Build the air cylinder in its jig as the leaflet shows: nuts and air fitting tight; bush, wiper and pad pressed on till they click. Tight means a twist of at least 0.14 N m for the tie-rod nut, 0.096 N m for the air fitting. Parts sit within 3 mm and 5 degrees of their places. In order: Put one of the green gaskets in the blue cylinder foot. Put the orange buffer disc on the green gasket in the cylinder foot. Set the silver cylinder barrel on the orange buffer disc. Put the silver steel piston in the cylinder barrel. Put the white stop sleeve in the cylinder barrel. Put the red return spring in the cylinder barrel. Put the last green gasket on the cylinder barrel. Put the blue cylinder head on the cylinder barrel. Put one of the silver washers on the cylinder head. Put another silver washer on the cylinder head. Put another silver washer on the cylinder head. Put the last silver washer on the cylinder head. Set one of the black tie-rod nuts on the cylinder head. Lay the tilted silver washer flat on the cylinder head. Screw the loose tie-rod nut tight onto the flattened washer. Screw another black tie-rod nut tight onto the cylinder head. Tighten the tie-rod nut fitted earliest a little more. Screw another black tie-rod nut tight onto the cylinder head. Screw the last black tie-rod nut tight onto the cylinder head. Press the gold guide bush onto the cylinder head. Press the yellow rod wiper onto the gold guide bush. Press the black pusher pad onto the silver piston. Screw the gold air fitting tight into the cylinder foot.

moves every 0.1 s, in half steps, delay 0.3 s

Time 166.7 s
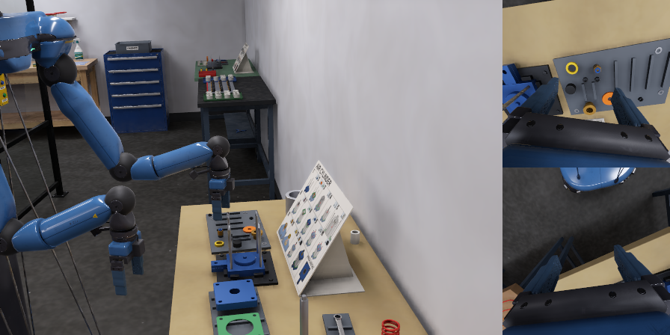C519 R412685559500600500522500598094e336650563 L467685668500600500522500598094e389640669

hold
R500494500 L500494500
R500480500e500482500 L500480500e500482500
R500464500e500464500 L500464500e500464500
R500458500e500456500 L498458501e500456500
R498462501e498458501 L497462499e498460501
R498476501e498472501 L498476501e498472501
R500492500 L500492500
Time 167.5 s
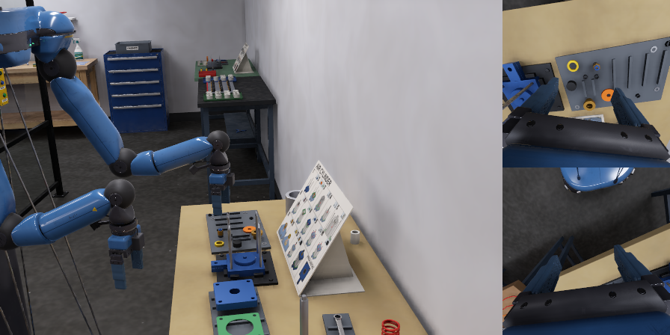C519 R412678559500600500522500598094e336644563 L467678668500600500522500598094e389634669

hold
hold
hold
hold
R500478500499500491500 L498472501
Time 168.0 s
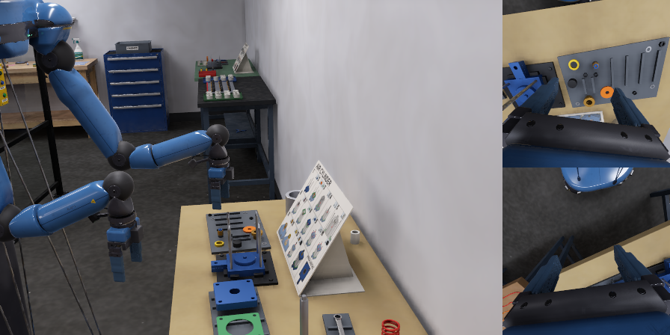C519 R412675559500600500522500598094e336640563 L467675668500600500522500598094e389631669

R502456499499500479500 L497446499500500496500
R501434494498500475500 L493426497500500486500
R498420489497500473487 L484418494499500477480
R493432485498500478500 L466430488497500473500
R486454483496500483466 L449452483496500476460
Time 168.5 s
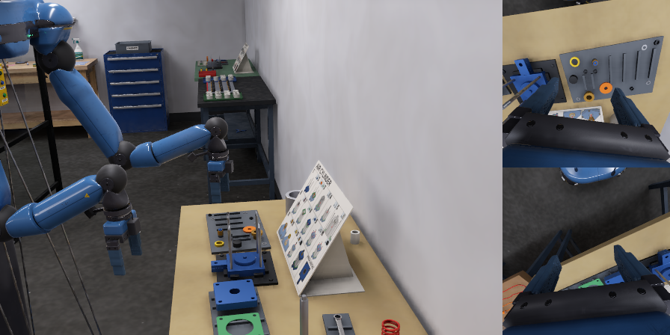C519 R413669559510600499522499598094e334640563 L467667668503600500522499598094e389630669

R483468478495500489500 L434470479497500481500
R483474473495502492460 L424480475496500483460
R481478471493502493473 L420484476496500486462
R478480469493500493466 L419484474495500489460
R475482469496500493500 L417484475496502491471
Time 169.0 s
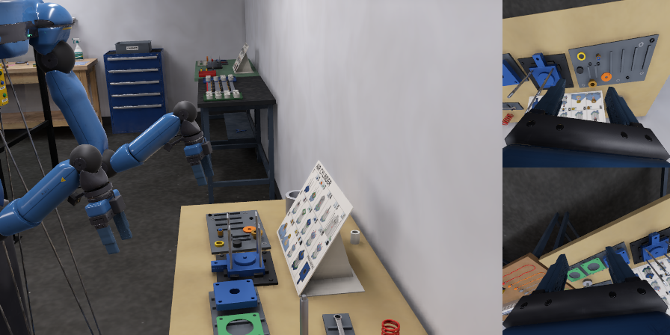C519 R410654554527596496521498598060e328641563 L454653664525597498521497598064e374637668

R475482469496500493475 L418484477497500492472
R475484469495500492500 L429486479498500494500
R479484471496500493500 L446490483498500494500
R487490484498500497500 L470496491498500497500
R497498495
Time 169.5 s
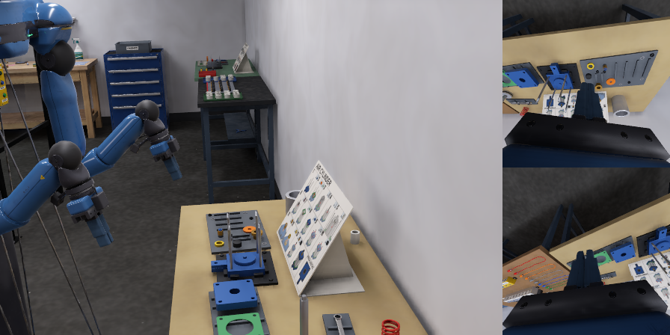C519 R404648545534594491522501598000e322641564 L432648657535594495521498598000e350641669

hold
hold
hold
hold
L497498499
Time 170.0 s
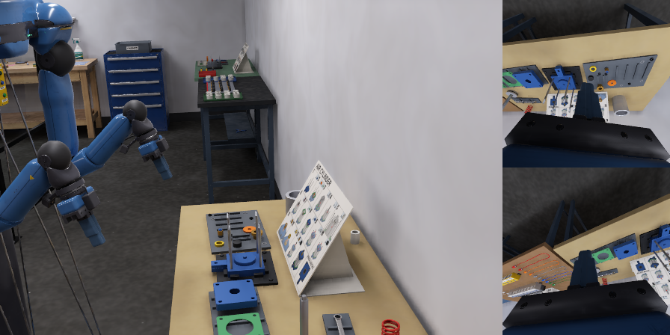C519 R401647542536593490522502598000e319641565 L427647656537593494521498598000e342641670

L497498499
hold
hold
hold
B504502500
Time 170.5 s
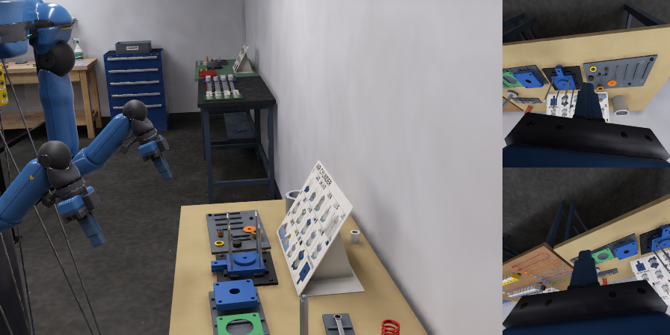C519 R401647542536593490522502598000e319641565 L426647656537593494521498598000e342641670

B511506500
B519510500
B525513500
B530516499
B534519499
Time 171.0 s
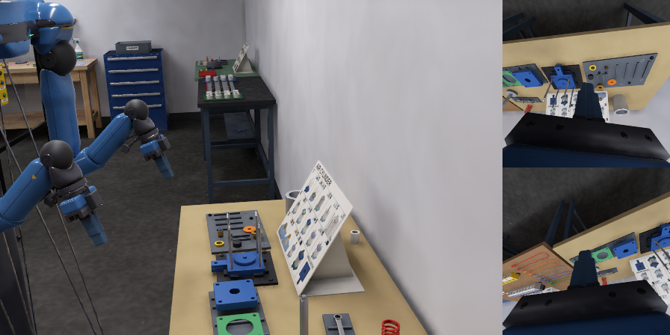C519 R405647543537593490522502598000e324641566 L430646657537593494521498598000e347641671

B536520500
B535519500
L497498499 B533518499
B530516499
B525513500
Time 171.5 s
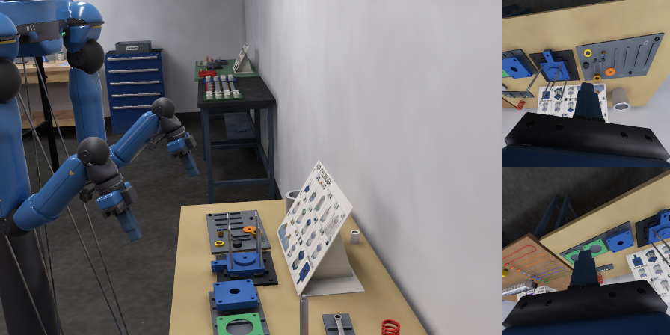C519 R427647549536593490522502598000e344641572 L452647663537593494521498598000e367641677

B519510500
B512507500
hold
hold
hold
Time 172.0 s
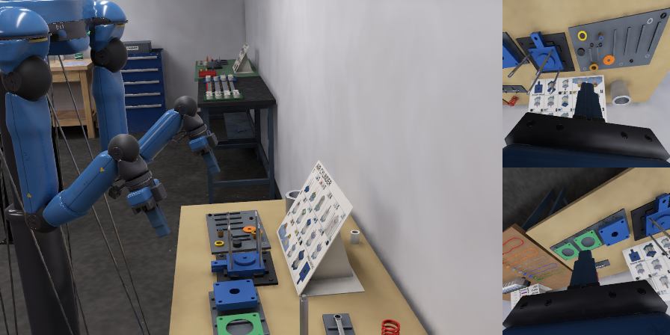C519 R440647553536593490522502597000e356641575 L465647666537593494522498598000e380641680

hold
hold
hold
hold
hold
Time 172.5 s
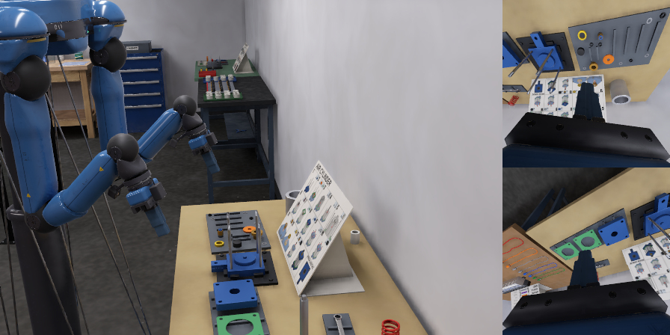C519 R439647552536593490522502598000e357641576 L464647666537593494522498598000e381641681

hold
R499502498 L498496504
R513514494503506501500 L506494520500496500500
R532532491507516503514 L520488542502490499500
R551552486512530507508 L540484562501480497500
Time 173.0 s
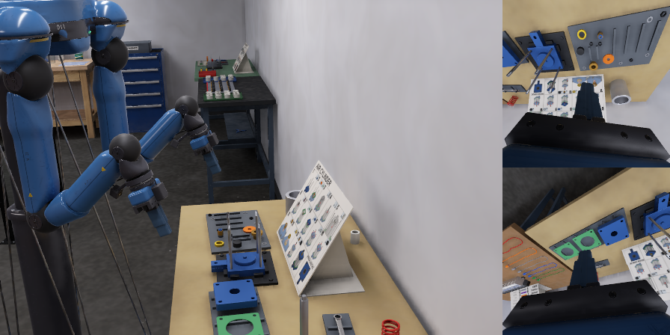C519 R440647553536593490522502598000e357641576 L465647666537593494522498598000e381641681

R563564483518540510515 L556480576501474494500
R568570480520550513500 L561478582503468493500
R568570480520558513519 L553476585503466493500
R566570481519564514500 L533476588501464494500
R563570480517566515515 L514476588500464493500
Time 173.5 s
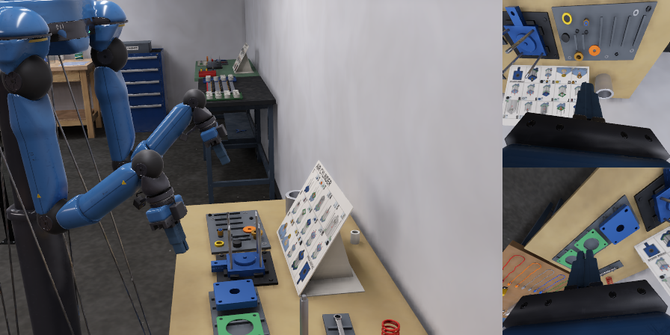C519 R453662548526596492551493586014e369641572 L476642684540591502502497600000e392641680

R563570480514564515500 L495476591501464490500
R566568481511562514500 L480476594501466490500
R566566481509556513500 L471476595501468490500
R562564481508548512500 L471476591502472492500
R550550485505534508500 L480480575503480493500
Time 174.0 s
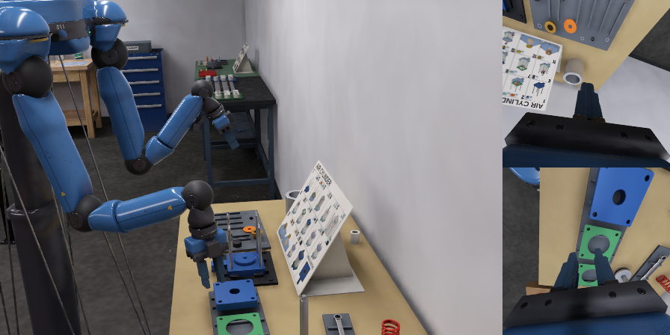C519 R472682543508600497591494540030e391635566 L479636709544588516469498595000e398640684

R536534489500520504505 L492486553501488494500
R517516494 L497494528
R504504500500502500500
R500498500502500499496 L497498499
R499498498
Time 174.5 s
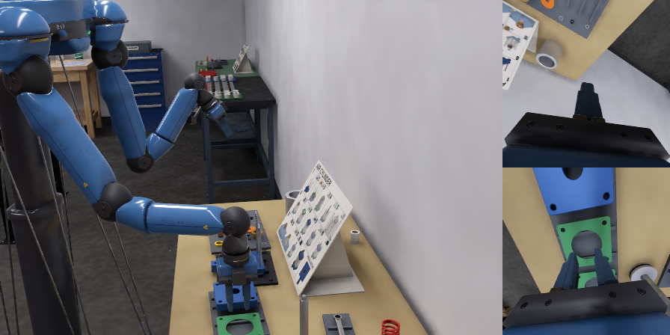C519 R484694540499600499599501513030e406628562 L474631726546586523454500589000e399640687

hold
R500500500500500500507
hold
hold
hold
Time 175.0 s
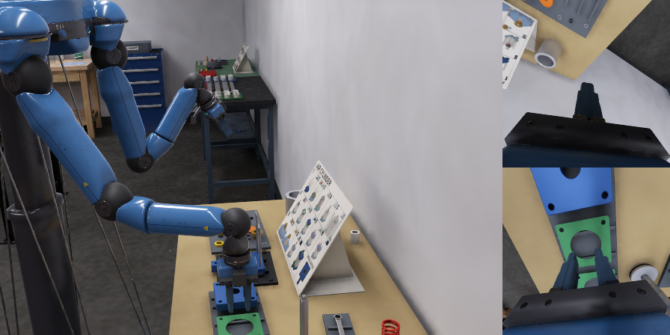C519 R484694540500600500599500513031e407627562 L474631726546586523454500589000e399640687

R500520500
R499542498
R499556498499502498500
R499558498
R497546499500500500500
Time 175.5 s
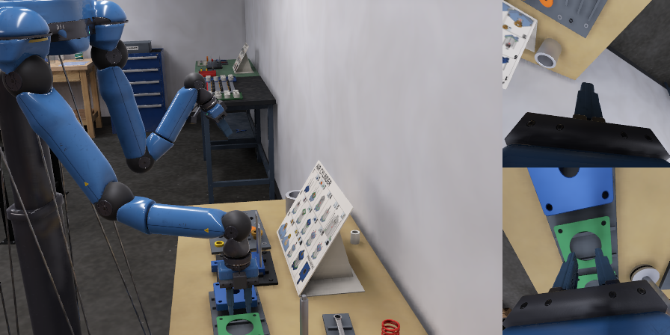C519 R484697540500600500599500513032e408627561 L474631726546586523454500589000e399640687

R497526499
R500510500
R500502500500500500518
hold
hold
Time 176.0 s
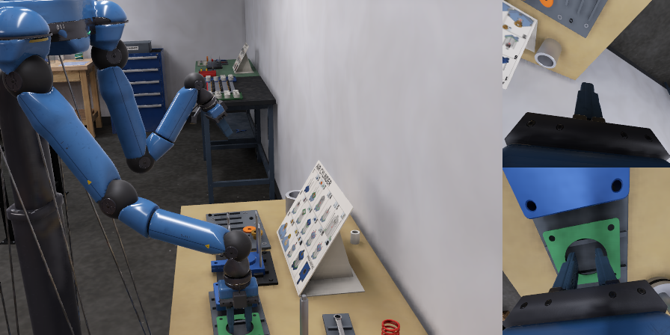C519 R483709539500600500599500513032e410625561 L474631726546586523454500589000e399640687

hold
hold
hold
hold
hold
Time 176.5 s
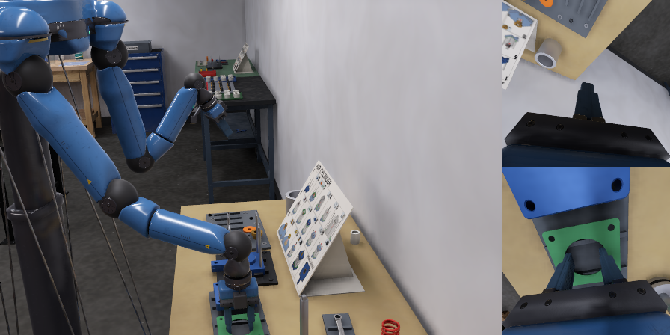C519 R483709539500600500599500513047e410625560 L474631726546586523454500589000e399640687

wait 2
R499478503
R500456504
R501438516
R499428532
R502422551500502500500
R504420569
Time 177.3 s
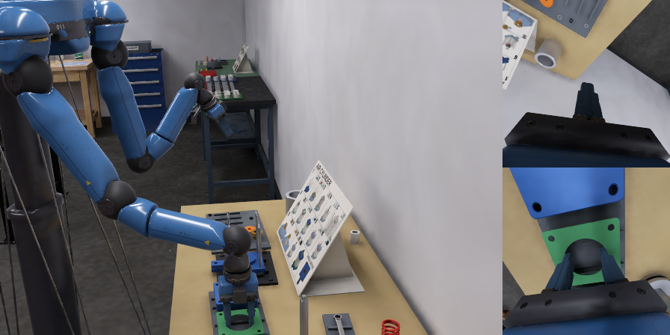C519 R483704540500600500599500513047e409626561 L474631726546586523454500589000e399640687

R505426580500502500500
R504432588
R505438592501502502500
R504444595
R504450598500502500500
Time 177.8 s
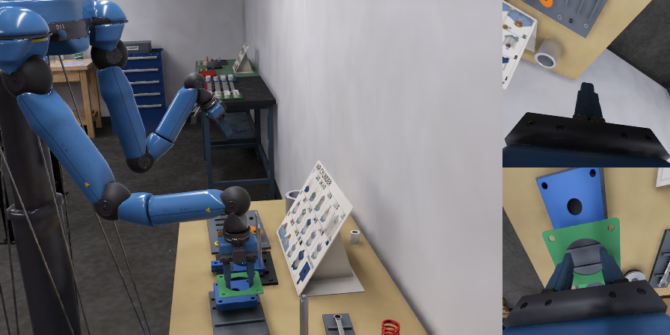C519 R484682557501600499599499511047e405630570 L474631726546586523454500589000e399640687

R505454599500502500500
R506458601
R505462604501502502500
R504470605
R504478602
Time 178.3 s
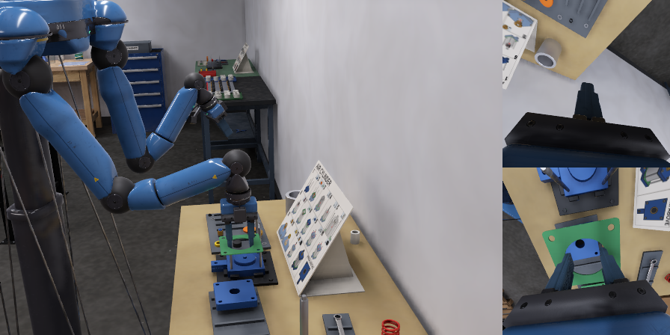C519 R485667584500600499600500510047e408628579 L474631726546586523454500589000e399640687

R503492589500502500500
R502504570
R502516544
R502520522502500499500
R500514507
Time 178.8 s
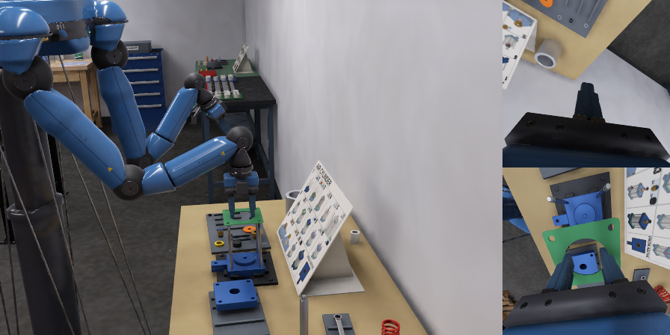C519 R486662610500600499600500508047e412624590 L474631726546586523454500589000e399640687

R498504501
hold
hold
R499502513
R498504523
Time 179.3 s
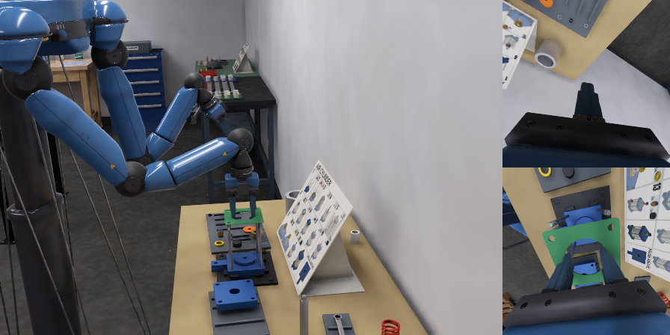C519 R487665615500600499600500508047e412623591 L474631726546586523454500589000e399640687

R500508522
R500510514
R498506508
hold
hold
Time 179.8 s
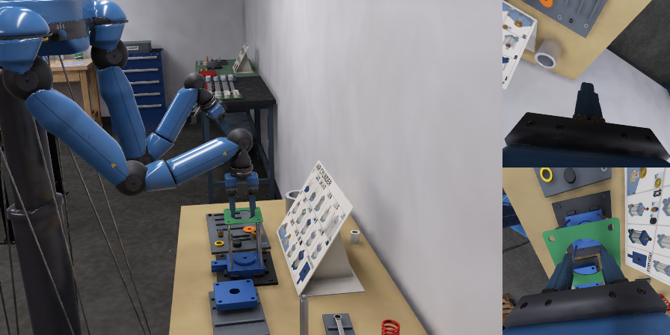C519 R486666619500600499600500508047e412623593 L474631726546586523454500589000e399640687

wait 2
R502500499
R502502499
R501504497
R499508498
R500510500
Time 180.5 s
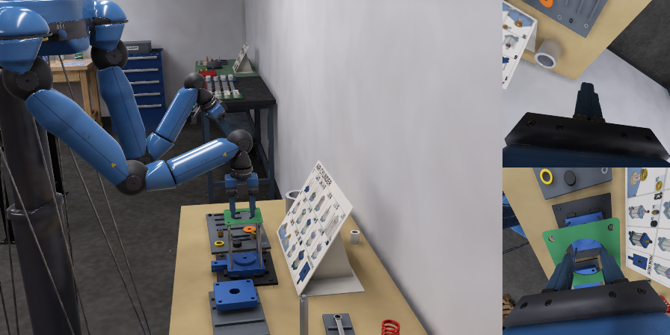C519 R486667619500600499600500508047e412623593 L474631726546586523454500589000e399640687

R500510500
R500510500
R498510501
R498510501
R500510500
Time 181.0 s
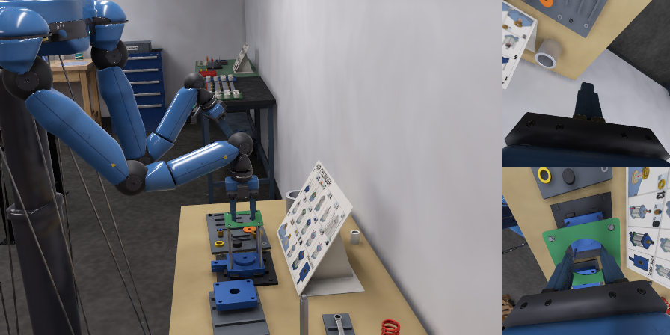C519 R486670619500600499600500508047e412623593 L474631726546586523454500589000e399640687

R500510500
R499510498
R499510498
R500506500
R500502500
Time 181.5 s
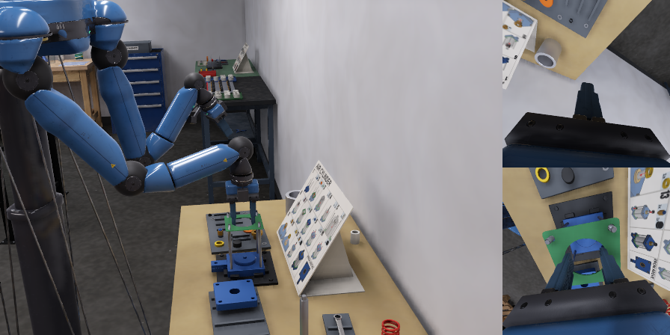C519 R486673619500600499600500508047e411624593 L474631726546586523454500589000e399640687

hold
hold
hold
R500526500
R500554500
R500570500
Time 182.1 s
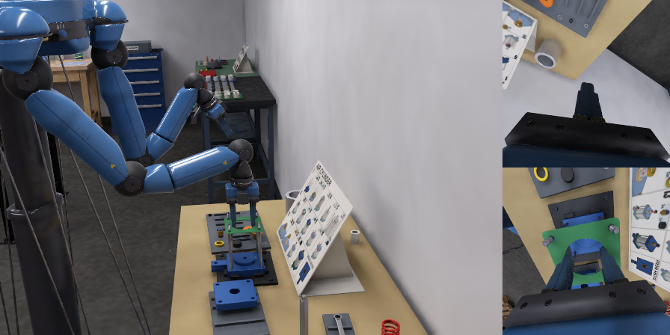C519 R486674619500600499600500508047e411624593 L474631726546586523454500589000e399640687

R500576500
R500576500
R498570501
R498550501
R500528500
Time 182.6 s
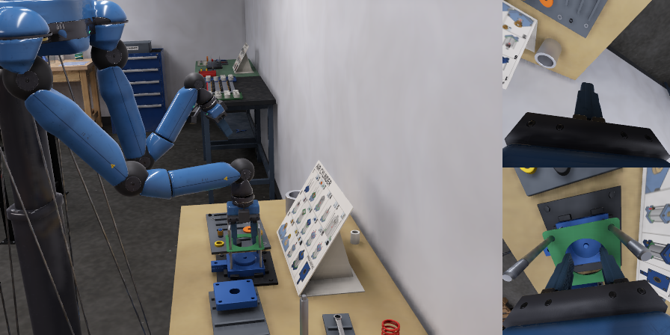C519 R486693619500600499600500508047e412623593 L474631726546586523454500589000e399640687

R500512500
hold
hold
R499498498500500500496
hold
